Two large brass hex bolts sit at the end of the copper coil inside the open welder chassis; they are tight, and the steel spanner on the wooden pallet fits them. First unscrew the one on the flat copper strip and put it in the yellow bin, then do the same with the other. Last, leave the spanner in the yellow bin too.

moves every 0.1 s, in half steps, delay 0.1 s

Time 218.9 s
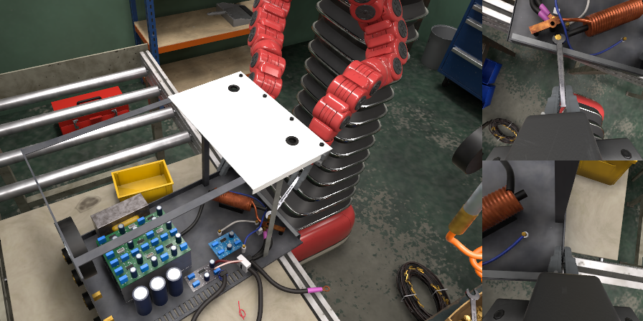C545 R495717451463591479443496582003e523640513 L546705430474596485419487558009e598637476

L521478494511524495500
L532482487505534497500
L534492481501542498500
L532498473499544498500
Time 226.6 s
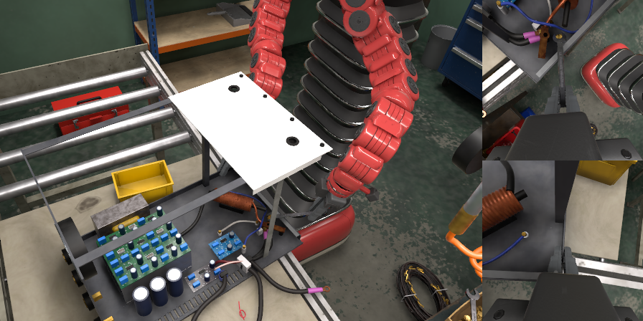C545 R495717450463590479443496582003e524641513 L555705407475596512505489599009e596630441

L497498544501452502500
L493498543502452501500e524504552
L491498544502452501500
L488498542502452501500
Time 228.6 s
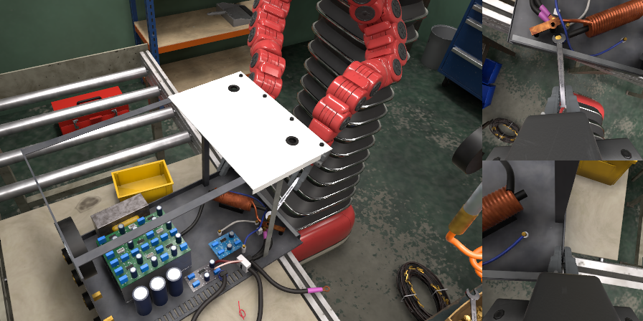C545 R495717451463590479443496582003e523641513 L546705430475596488420487558009e598637475

L532480489505534497500
L532490481501542498500
L530496473499544498500
L527498468499544498500
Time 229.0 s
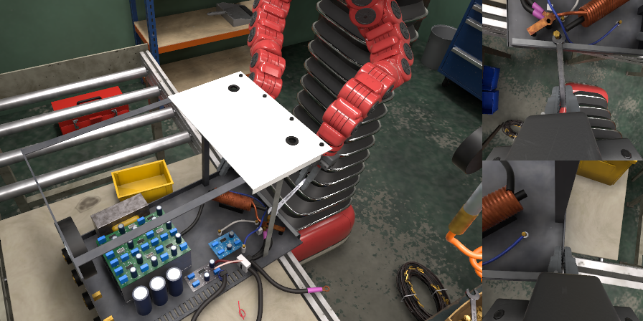C545 R495717451463590479443496582003e523641513 L551702428475597497434485574009e600634468

L524496465498544499500
L522496465498544499500
L519496462498544501500
L514494461498544501500
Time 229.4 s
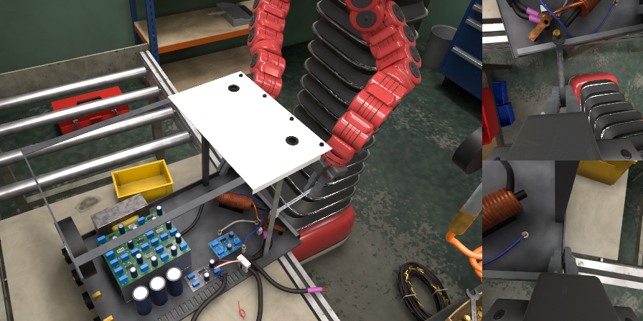C545 R495717451463590479443496582003e523641513 L555702421476597504457486589009e602631459

L514498461499544498500
L510496460498544499500
L508496461498544499500
L506494459498544499500
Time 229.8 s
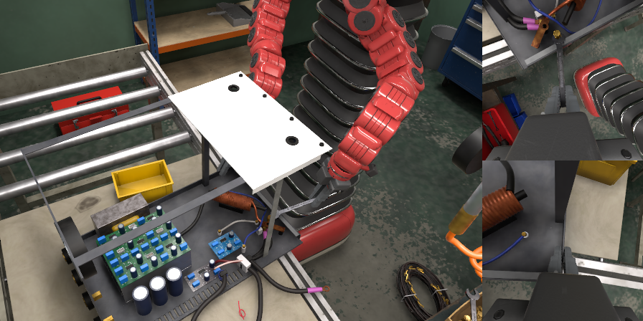C545 R495717451463590479443496582003e523641513 L557702414477597511483485597009e600629448

L503494458498544499500
L497494457498544499500
L497496464498540499500
L496494476498528499500
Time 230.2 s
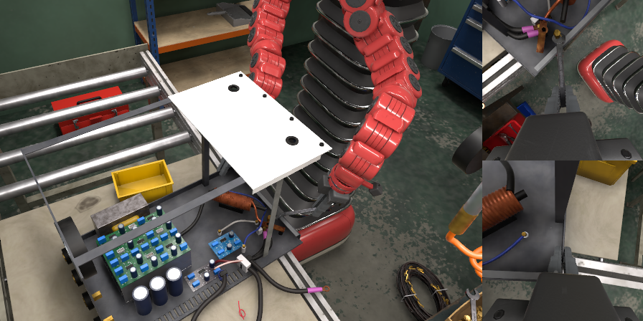C545 R495717451463590479443496582003e523641513 L558702406481597516510485598009e595627439

L499496490
L498500499
L494502502500502500500
L490506503501502502500
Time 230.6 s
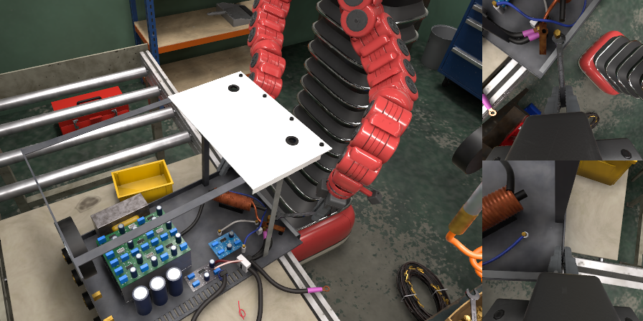C545 R495717451463590479443496582003e523641513 L557702403484597517519486597009e591626435

L488508501499500504500
L488514501498498509500
L495514503497496513500
L502510516499482511500
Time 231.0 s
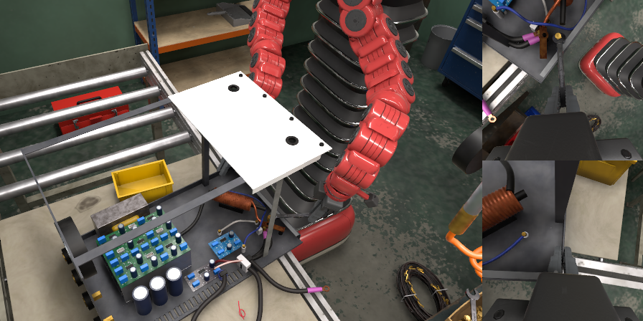C545 R495717451463590479443496582003e523641513 L555704403480596518520486597009e590628435

L506504530498468507500
L504498540501456502500
L501498543501454502500
L497498544502452501500
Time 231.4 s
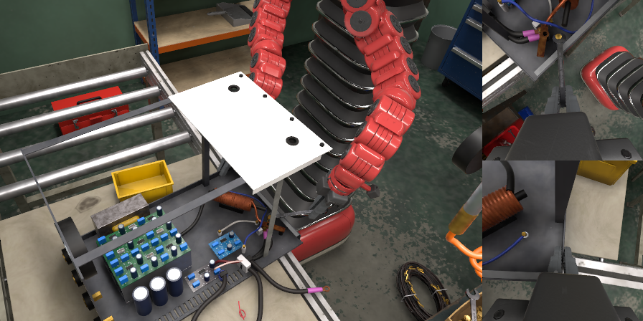C545 R495717450463590479443496582003e523641513 L556705408474596512502488599009e596630442

R499498504 L495498545501452504500
L492498541502452501500e525504554
L488498542502452501500e518504553
L486498541502454501500e513504550
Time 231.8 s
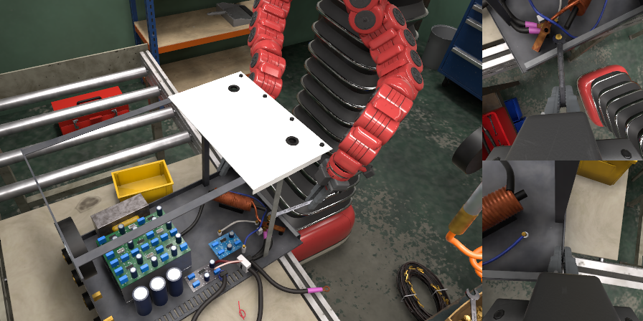C545 R495717450463590479443496582003e523641513 L555705416471596504473488596009e602631453

L484498540501454502500
L481498538501454502500
L479498537502452501500
L474500536502452501500
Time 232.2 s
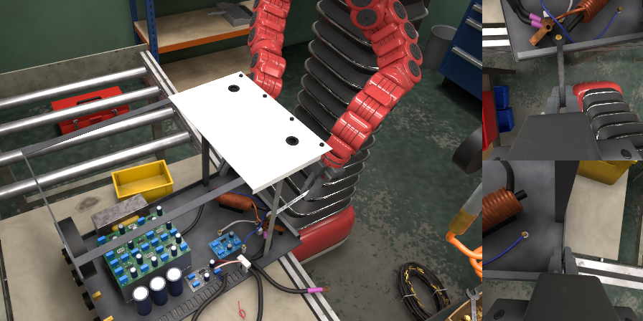C545 R495717450463590479443496582003e523641513 L552705423471596495447488584009e604632462

L474498534502452501500
L471500530501454502500
L470500529501456502500
L478498518501468502500
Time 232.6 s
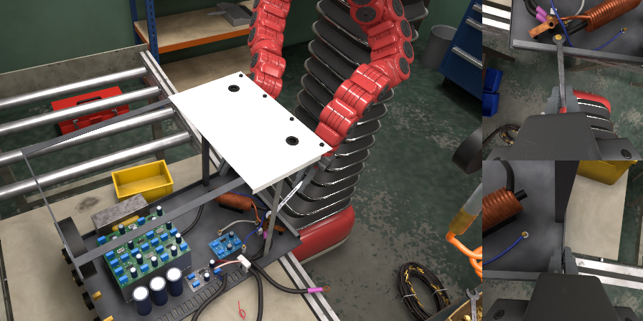C545 R495717450463590479443496582003e523641513 L547705429474596486423488563009e600636474

hold
hold
hold
hold
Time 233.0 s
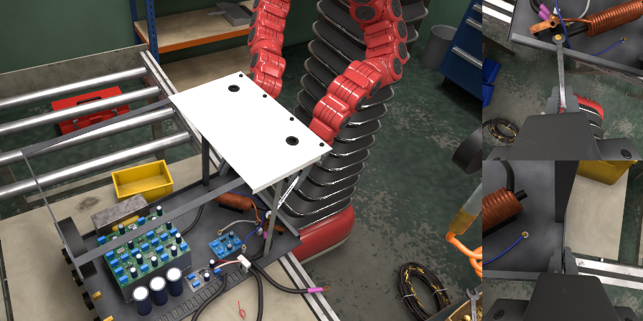C545 R495717450463590479443496582003e523641513 L546705430474595485419487557009e598637476

L506488498505506497500
L512478497511514493500
L523476494511526493500
L532482489505536497500
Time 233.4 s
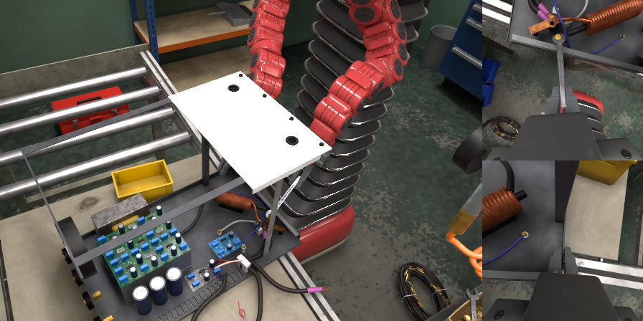C545 R495717451463590479443496582003e523641513 L547703430476597491422486561009e598636473

L534492481501542498500
L530498473499544498500
L527498468498542499500
L524496465498544499500
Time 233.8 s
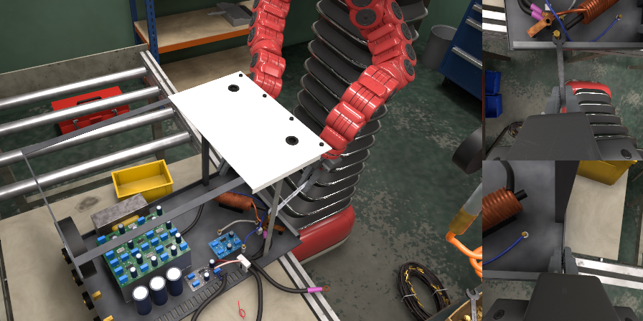C545 R495717451463590479443496582003e523641513 L552702426475597499440485579009e601633465

L524496465498542499500
L519496462498544499500
L514494461498544499500
L514496461498544499500
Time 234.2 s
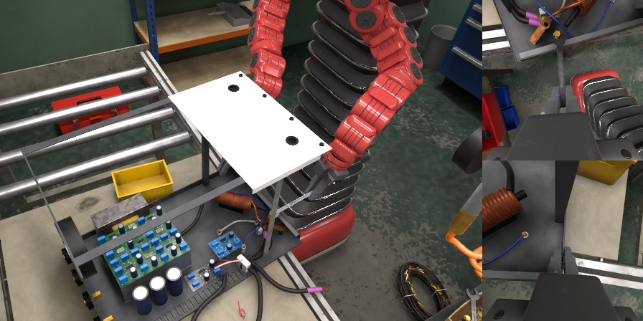C545 R495717451463590479443496582003e523641513 L556702419476597506464485592009e602630456

L512496460498544499500
L510496460498544499500
L506496459498542499500
L501496458498542499500
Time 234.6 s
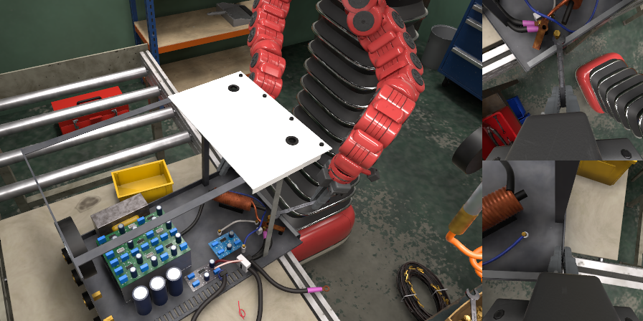C545 R495717451463590479443496582003e523641513 L558702412479597512490486598009e599629446

L497494457498544499500
L496496462498542499500
L497494474498528499500
L497496490
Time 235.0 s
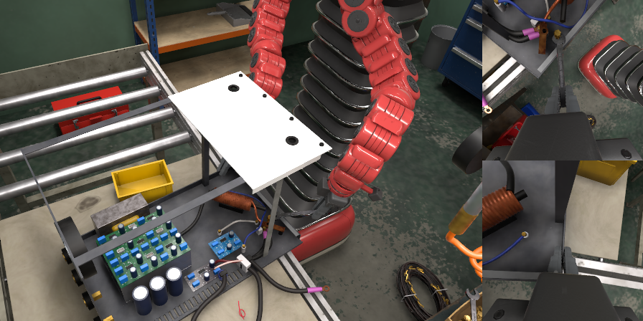C545 R495717451463590479443496582003e524641513 L557702404482597517516486598009e593627436

L496498501
L493502504
L490506503499500502500
L490508501500500506500
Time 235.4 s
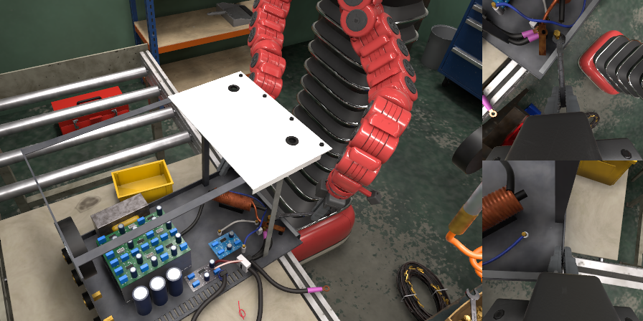C545 R495717451463590479443496582003e524641513 L557702403484597517520486597009e591626435

L490514501499498511500
L495514503499496513500
L500510515498482509500
L503504528497468505500
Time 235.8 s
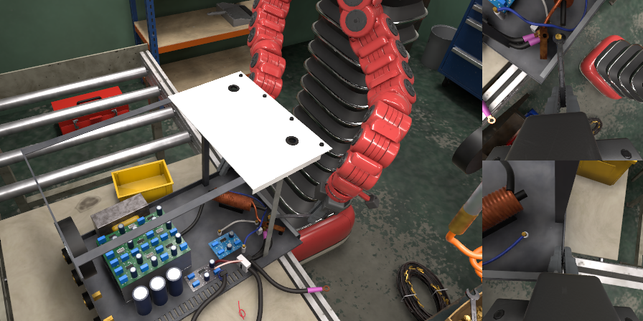C545 R495717451463590479443496582003e524641513 L555705404478596517520487597009e591628435

L504500538499456502500
L501498543501454504500
L497498544501452504500
L495498545501452502500
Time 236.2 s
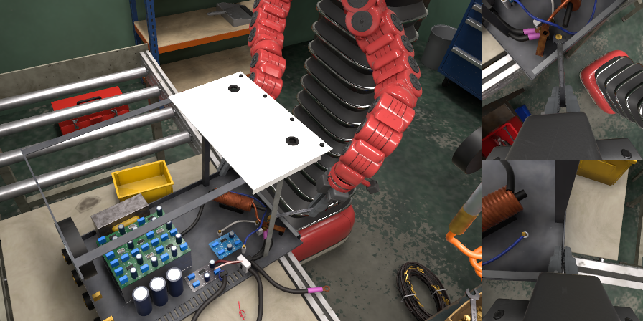C545 R495717450463590479443496582003e524641513 L556705410473596510495488599009e598630444

L493498543501452502500
L488498542502452501500e518504553
L486498541502452501500e513504550
L484498540502452501500
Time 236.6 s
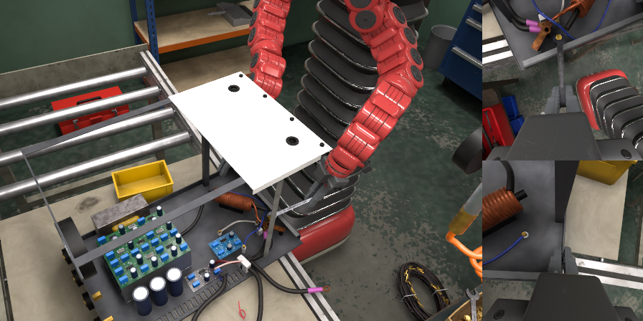C545 R495717450463590479443496582003e524641513 L555705417471596501467489594009e603632455

L481500538501452504500
L479500537501452502500
L474500536501452502500
L473498532501454502500
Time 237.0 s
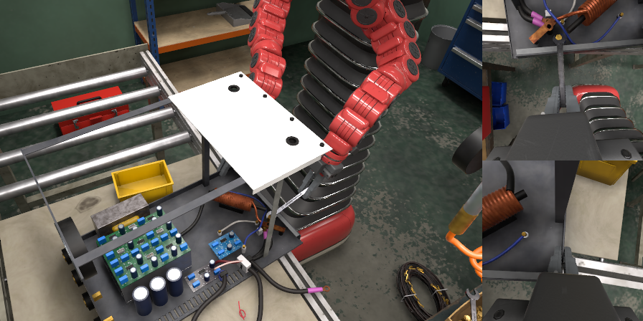C545 R495717450463590479443496582003e524641512 L551705424471596493441488580009e604633465

L471498530501454502500
L470498527501456502500
L478498518501468502500
hold
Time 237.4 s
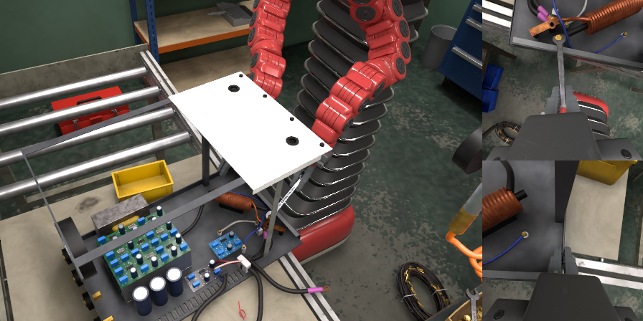C545 R495717450463590479443496582003e524641513 L547705429475596485421488561009e599636474

hold
L500498500501498502500
hold
hold
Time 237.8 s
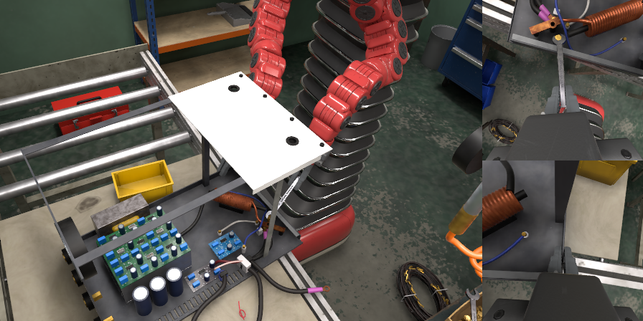C545 R495717450463590479443496582003e523641513 L546705430474595485419487558009e598637476

hold
L504490499505506497500
L510480499513512493500
L521478494511524493500
L532482489505534497500
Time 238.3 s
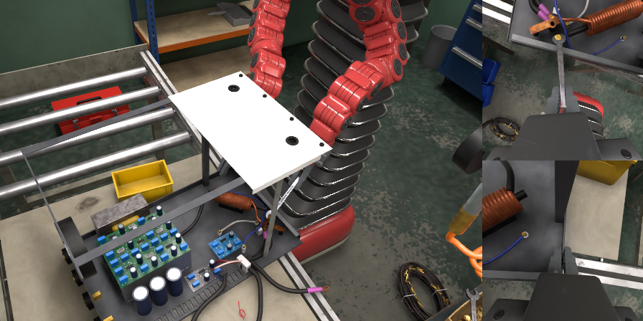C545 R495717451463590479443496582003e523641513 L546704430475596489421486559009e598637473

L534490481501542498500
L532496473499544498500
L528496466499544496500
L524496465497544497500
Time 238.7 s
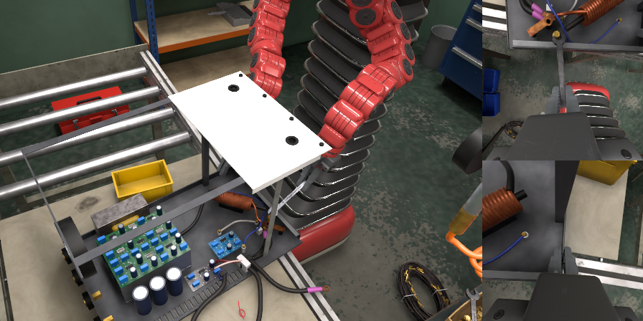C545 R495717451463590479443496582003e523641513 L552702427475597498437485576009e601633465

L524496465497542497500
L519496464498542499500
L516496460498542499500
L514498461498542499500
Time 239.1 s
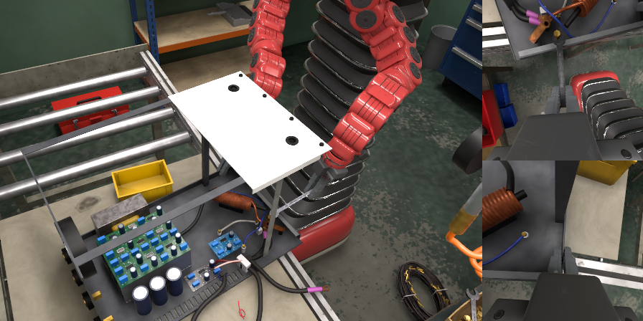C545 R495717451463590479443496582003e524641513 L555702420476597505460486591009e602630456

L512496460498544499500
L508496459498544499500
L504496460496544499500
L501494458498542499500
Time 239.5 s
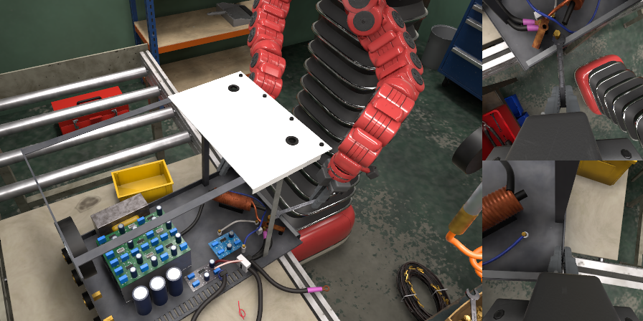C545 R495717451463590479443496582003e524641513 L558702412478597512486485598009e599629446

L499494457498542499500
L498494461498540499500
L497494474496528499500
hold
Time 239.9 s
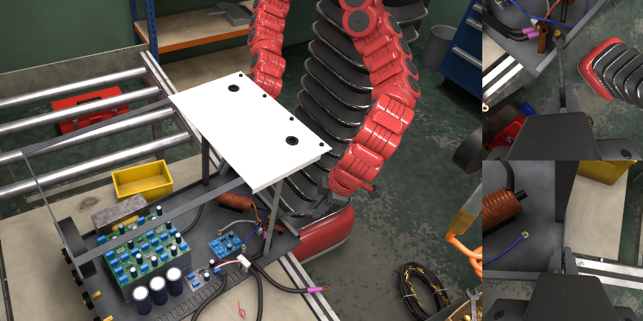C545 R495717451463590479443496582003e524641513 L557702405482597517513485598009e593627436

L498500499
L494502502
L490506503501500502500
L488508501499500504500
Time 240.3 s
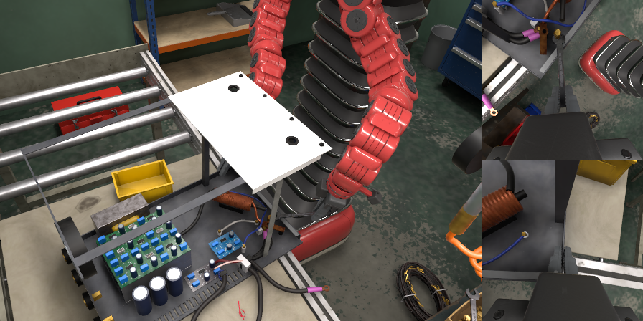C545 R495717451463590479443496582003e524641513 L557702403484597517519486597009e591626435

L488514501498498509500
L492516502497496511500
L500510516499482511500
L506504530498468507500
